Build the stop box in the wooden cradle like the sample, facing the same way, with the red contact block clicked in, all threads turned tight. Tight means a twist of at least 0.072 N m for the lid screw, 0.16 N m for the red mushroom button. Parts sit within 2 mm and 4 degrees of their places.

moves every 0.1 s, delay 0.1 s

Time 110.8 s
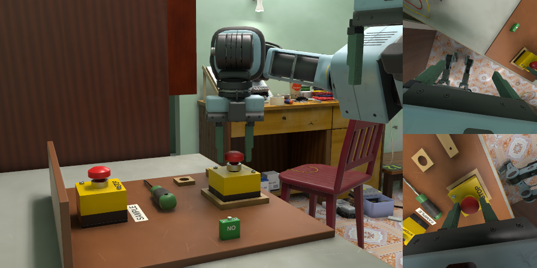C511 R516554464499600500600501506049e534506539 L566513403500600500439500579110e607478340

hold
R500500500500496500500
R500500500500477500500
R500500500500456500500
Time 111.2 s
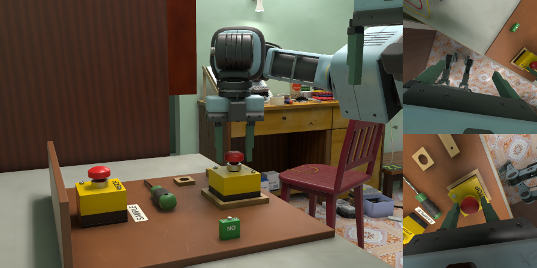C511 R516554464499600500599501513048e535506539 L566513403500600500439500579110e607478340

R500500500500447500500
R500500500500445500500
R500500500500444500500
R500500500500445500500
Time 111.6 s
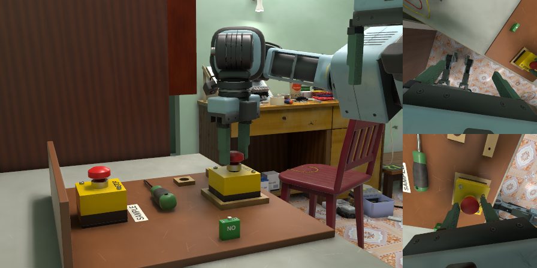C511 R516554464499600500561501580048e535506539 L566513403500600500439500579110e607478340

R500500500500445500500
R500500500500445500500e499504500
R500500500500444500500
R500500500500444500500
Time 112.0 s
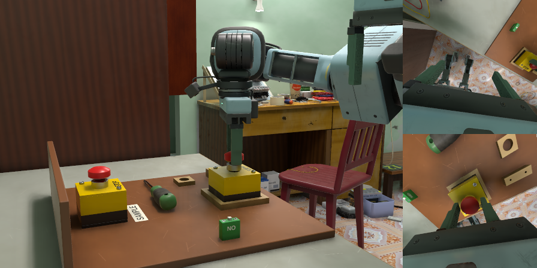C511 R516554464499600500482500598048e534507539 L566513403500600500439500579110e607478340

R500500500500444500500
R500500500500444500500
R500500500500444500500
R500500500500444500500
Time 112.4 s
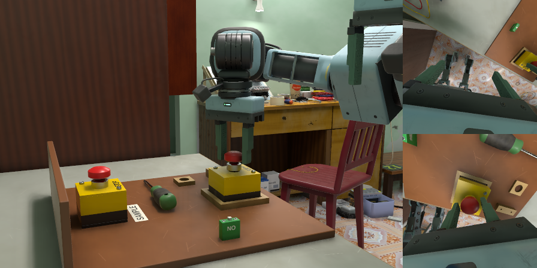C511 R516554464499600499415500552048e534507539 L566513403500600500439500579110e607478340

R500500500500445500500
R500500500500445500500
R500500500500444500500
R500500500500445500500
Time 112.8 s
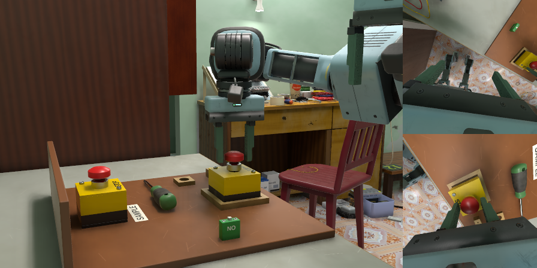C511 R516554464500600500404500472048e534507539 L566513403500600500439500579110e607478340

R500500500500445500500
R500500500500445500500
R500500500500445500500
R500500500500444500500
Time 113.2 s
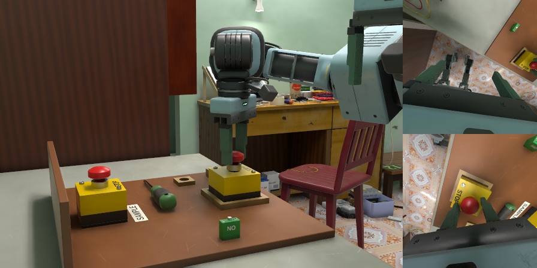C511 R516554464500600500456500410048e534506539 L566513403500600500439500579110e607478340

R500500500499444500500e500505501
R500500500499444500500
R500500501500444500500
R500500500500444501500
